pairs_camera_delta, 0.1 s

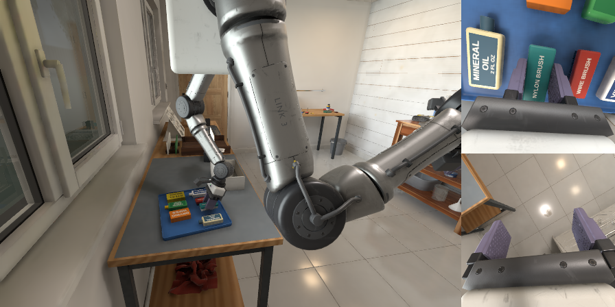R 434 26 499, 20 54 82, 98 -2 -22, 94. L -100 228 984, -41 89 18, -34 -34 88, 34. Base. Camera 605, 2 -94 -35

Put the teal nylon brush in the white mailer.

R: position x=+0 y=+0 z=+0 | L: position x=+23 y=-41 z=+6 rotation rx=+0.0 ry=+0.9 rz=+0.4 grip=-3 | base forward=+0 left=+0 turn_left=+0.0
